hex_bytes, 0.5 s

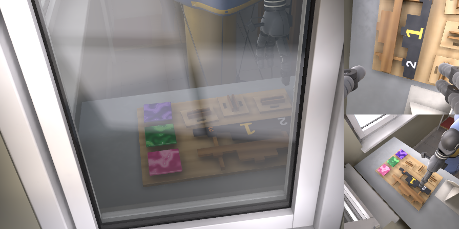R 240 717 1111, 2 98 -20, -23 20 95, 119, tips 0 -72 178, 15 70 179, -15 70 179. Base. Camera 957, -5 61 79, 100 9 0

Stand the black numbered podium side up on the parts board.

96E7D09CC95A8AF04728F8007CE7FA80082B7FD80082B7FD800800800
